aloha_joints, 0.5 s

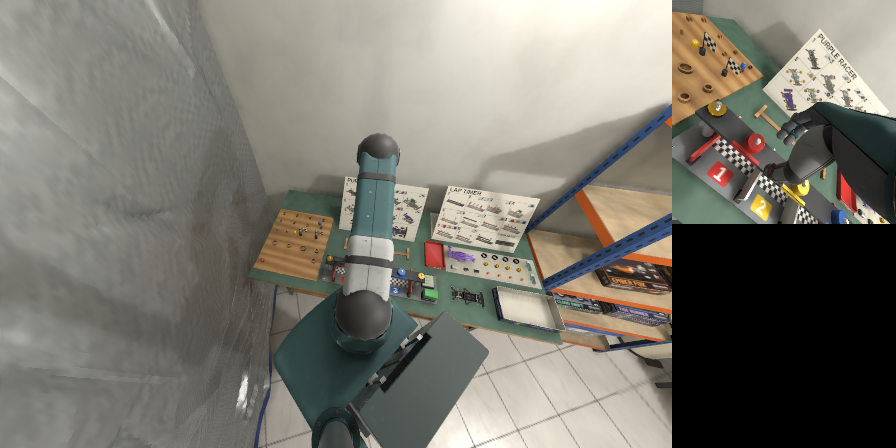R joints 49 61 140 -56 1, 287 -234 169, -2 4 -100, 65 -76 -4, 42, tips 15 18 124, 24 75 125, 7 75 125. Torso joints 910. Base. Camera -4 125 1053, 45 -38 -81, -65 -76 0
[0.848, 1.064, 2.448, -0.972, 0.014, 0.44, 0.015, 0.018, 0.124, 0.024, 0.075, 0.125, 0.007, 0.075, 0.125, 0.910, 0.000, 0.000, 0.000]

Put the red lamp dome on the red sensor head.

[0.437, 1.056, 2.366, -0.930, 0.011, 0.44, 0.015, 0.018, 0.124, 0.024, 0.076, 0.125, 0.006, 0.075, 0.125, 0.910, 0.000, 0.000, 0.000]
